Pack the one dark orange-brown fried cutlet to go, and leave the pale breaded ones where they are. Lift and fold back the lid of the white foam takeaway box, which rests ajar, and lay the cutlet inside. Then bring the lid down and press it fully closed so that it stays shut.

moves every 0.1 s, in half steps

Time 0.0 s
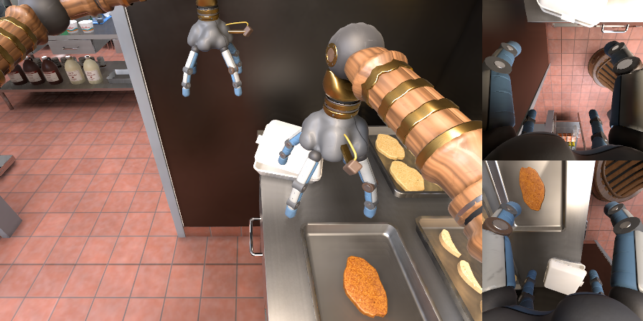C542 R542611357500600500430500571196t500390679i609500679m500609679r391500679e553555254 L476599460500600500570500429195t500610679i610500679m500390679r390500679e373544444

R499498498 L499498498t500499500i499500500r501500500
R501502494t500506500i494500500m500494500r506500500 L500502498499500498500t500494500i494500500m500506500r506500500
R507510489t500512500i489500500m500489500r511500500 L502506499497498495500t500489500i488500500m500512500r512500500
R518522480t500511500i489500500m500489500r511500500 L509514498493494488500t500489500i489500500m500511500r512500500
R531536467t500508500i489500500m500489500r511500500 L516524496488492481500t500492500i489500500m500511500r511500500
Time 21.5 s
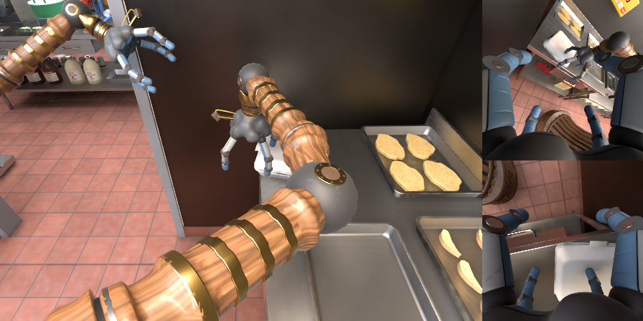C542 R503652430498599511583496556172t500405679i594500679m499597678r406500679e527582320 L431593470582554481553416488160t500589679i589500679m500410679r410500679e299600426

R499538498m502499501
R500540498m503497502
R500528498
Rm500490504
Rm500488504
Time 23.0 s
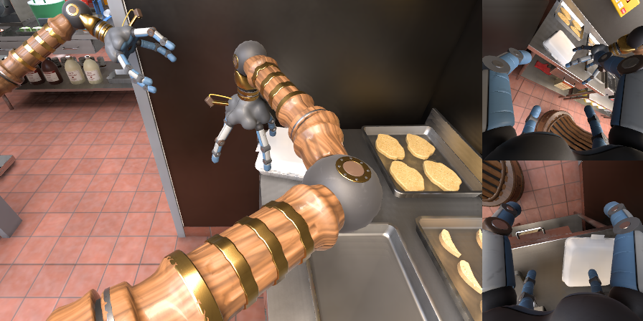C542 R499635421495599510583498556196t500391679i610500679m500609680r390500679e532575315 L431594470582554481553416488160t500589679i589500679m500410679r410500679e299600426

R472466408e536494449
R471470406m500501499e534494447
R472476410e529494452
R473478421
R480484441
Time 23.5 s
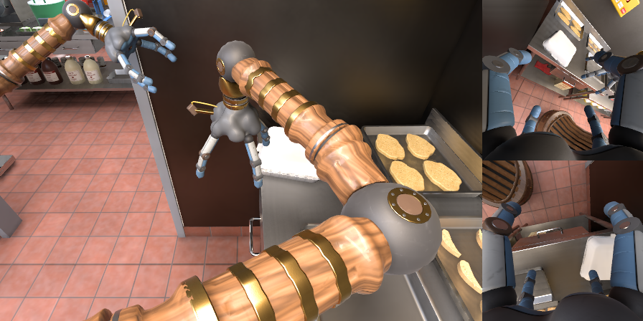C542 R492627398495599510583498556196t500391679i610500679m500610679r390500679e542573300 L432594470582554481553416488160t500589679i589500679m500410679r410500679e299600426

R489492464
R494496482
hold
hold
hold
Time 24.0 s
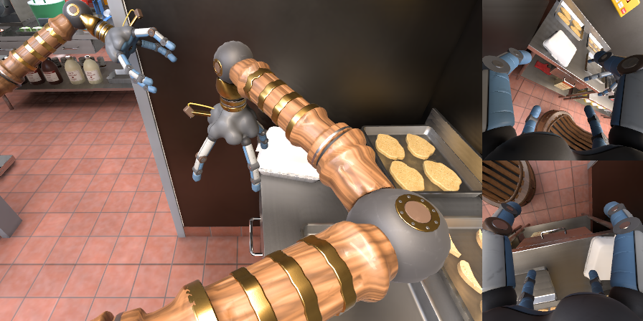C542 R491627395495599509583499556196t500391679i610500679m500610679r390500679e543573297 L432594471582554481553416488160t500589679i589500679m500410679r410500679e299600426

hold
hold
hold
hold
hold
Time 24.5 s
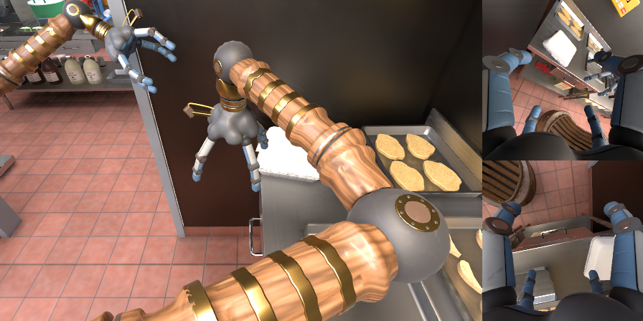C542 R491627395495599509583499556196t500391679i610500679m500610679r390500679e543573297 L432594471582554481553416488160t500589679i589500679m500410679r410500679e299600426

hold
hold
hold
hold
hold
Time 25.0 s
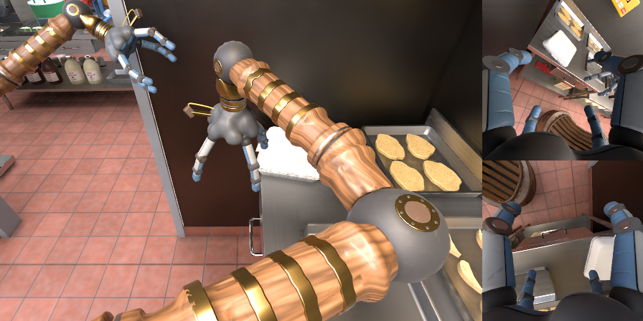C542 R491627395495599509583499556196t500391679i610500679m500610679r390500679e543573297 L432594471582554481553416488160t500589679i589500679m500410679r410500679e299600426

hold
hold
hold
hold
hold
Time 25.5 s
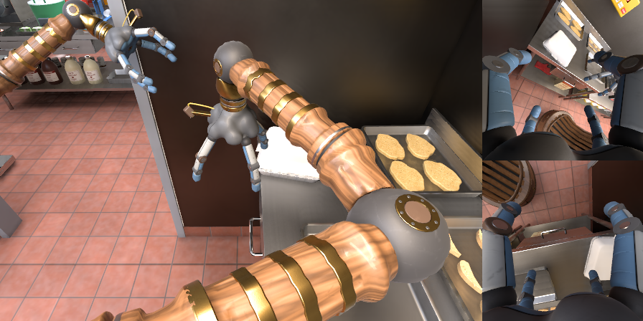C542 R491627395495599509583499556196t500391679i610500679m500610679r390500679e543573297 L432594471582554481553416488160t500589679i589500679m500410679r410500679e299600426

done
